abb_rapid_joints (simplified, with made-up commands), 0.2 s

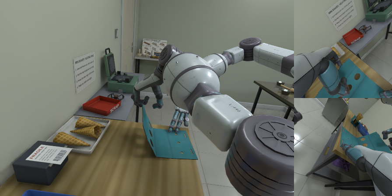R joints -23 103 30 110 121 -37 -74, 617 -413 -8, 21 -8 -98, 22 97 -3, 35, tips 72 128 92, 38 177 120, 6 189 126. L joints 113 5 -77 82 55 -86 59, 778 -232 152, -12 3 -99, -96 25 12, 28, tips 24 -25 134, 25 -92 135, 9 -55 93. Torso joints 401. Base. Camera 753 465 494, 4 -92 -39, -99 -7 7
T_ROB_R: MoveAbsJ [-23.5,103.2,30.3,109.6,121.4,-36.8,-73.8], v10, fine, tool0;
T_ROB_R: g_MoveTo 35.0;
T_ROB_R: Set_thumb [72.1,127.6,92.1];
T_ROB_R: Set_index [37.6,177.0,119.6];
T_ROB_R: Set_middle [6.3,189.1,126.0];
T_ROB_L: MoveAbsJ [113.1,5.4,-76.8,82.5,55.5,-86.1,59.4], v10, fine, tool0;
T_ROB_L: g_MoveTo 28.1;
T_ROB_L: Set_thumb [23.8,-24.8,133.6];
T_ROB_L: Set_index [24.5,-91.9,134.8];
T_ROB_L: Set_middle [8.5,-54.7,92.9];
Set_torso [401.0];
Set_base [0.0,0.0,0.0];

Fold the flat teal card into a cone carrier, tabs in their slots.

T_ROB_R: MoveAbsJ [-22.6,106.7,27.5,110.0,115.6,-35.8,-67.4], v80, fine, tool0;
T_ROB_R: g_MoveTo 20.2;
T_ROB_R: Set_thumb [72.5,127.7,92.2];
T_ROB_R: Set_index [37.9,170.0,127.2];
T_ROB_R: Set_middle [9.1,181.3,134.0];
T_ROB_L: MoveAbsJ [112.8,5.2,-77.0,81.7,55.3,-85.5,58.9], v40, fine, tool0;
T_ROB_L: Set_thumb [23.9,-24.7,133.5];
T_ROB_L: Set_index [24.6,-91.6,135.8];
T_ROB_L: Set_middle [8.6,-54.8,92.9];
